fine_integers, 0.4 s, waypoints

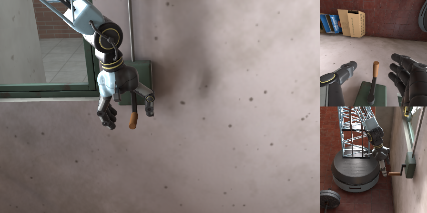R 821 253 1094, 16 26 -95, -99 0 -17, 92, tips 0 -59 176, 30 56 178, 0 56 178, -30 56 178. Camera 957 -735 1582, -4 90 -43, 100 3 -3
82108,25269,109352,-20222,19853,952,9213,0,-5909,17569,3034,5635,17791,0,5634,17791,-3034,5634,17791

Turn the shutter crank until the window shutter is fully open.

82596,27389,103699,-20214,19861,952,6125,0,-4250,17573,3034,3955,17791,0,3954,17791,-3034,3954,17791
